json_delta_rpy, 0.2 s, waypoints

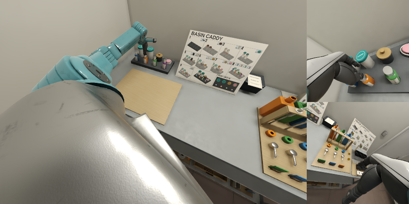R 460 -393 262, 0 0 -100, 100 0 0, 96, tips 15 -12 123, 21 106 124, 4 106 125. L 478 712 106, 4 2 -100, -53 -84 -4, 9, tips 16 -47 120, 21 -90 128, 5 -52 122. Base. Camera 105 58 538, 32 47 -82, 83 -56 0

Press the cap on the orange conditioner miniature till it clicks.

{"right": {"position": {"x": 0.7, "y": 1.2, "z": 0.2}, "rotation": {"roll": -0.1, "pitch": 0.0, "yaw": 0.0}}, "left": {"position": {"x": -1.5, "y": -2.1, "z": -16.5}, "rotation": {"roll": -0.5, "pitch": 0.5, "yaw": 0.0}, "thumb": {"thumb_x": -0.3, "thumb_y": -0.6, "thumb_z": -0.7}, "index": {"index_x": 0.2, "index_y": -3.8, "index_z": -1.0}, "middle": {"middle_x": 0.0, "middle_y": -0.8, "middle_z": 1.1}}, "base": {"forward": -0.1, "left": 0.2, "turn_left": 0.0}}
